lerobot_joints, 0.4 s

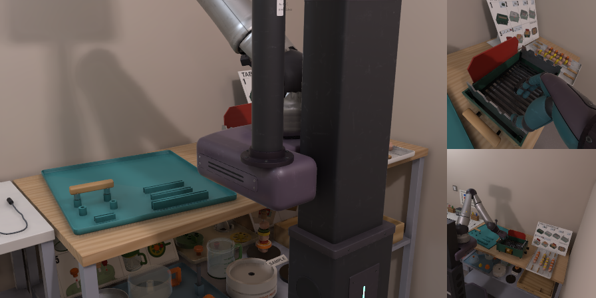R joints -19 45 -64 136 133 38 -71, 401 -225 181, 38 17 -91, 36 -93 -3, 42, tips 15 20 124, 23 76 126, 6 77 125, -10 40 66, -21 39 60. Torso joints 758. Base. Camera -650 665 520, 78 -56 -29, -59 -81 -1
{"j1.pos": -18.6, "j2.pos": 45.3, "j3.pos": -63.9, "j4.pos": 135.9, "j5.pos": 133.3, "j6.pos": 38.4, "j7.pos": -71.3, "grip.pos": 44, "thumb_x.pos": 15.1, "thumb_y.pos": 19.5, "thumb_z.pos": 124.5, "index_x.pos": 23.4, "index_y.pos": 75.6, "index_z.pos": 125.6, "middle_x.pos": 6.1, "middle_y.pos": 77.0, "middle_z.pos": 125.3, "ring_x.pos": -10.0, "ring_y.pos": 40.0, "ring_z.pos": 65.7, "little_x.pos": -21.1, "little_y.pos": 39.1, "little_z.pos": 59.5, "t1.pos": 757.9, "forward.pos": 0.0, "left.pos": 0.0, "turn_left.pos": 0.0}

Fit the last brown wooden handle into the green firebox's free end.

{"j1.pos": -36.1, "j2.pos": 34.9, "j3.pos": -58.2, "j4.pos": 130.4, "j5.pos": 115.9, "j6.pos": 12.5, "j7.pos": -61.5, "grip.pos": 34, "thumb_x.pos": 15.6, "thumb_y.pos": 25.9, "thumb_z.pos": 122.8, "index_x.pos": 23.4, "index_y.pos": 69.9, "index_z.pos": 125.0, "middle_x.pos": 6.1, "middle_y.pos": 71.9, "middle_z.pos": 124.7, "ring_x.pos": -10.1, "ring_y.pos": 40.1, "ring_z.pos": 65.1, "little_x.pos": -21.6, "little_y.pos": 39.1, "little_z.pos": 59.8, "t1.pos": 757.8, "forward.pos": 0.0, "left.pos": -0.1, "turn_left.pos": 0.0}
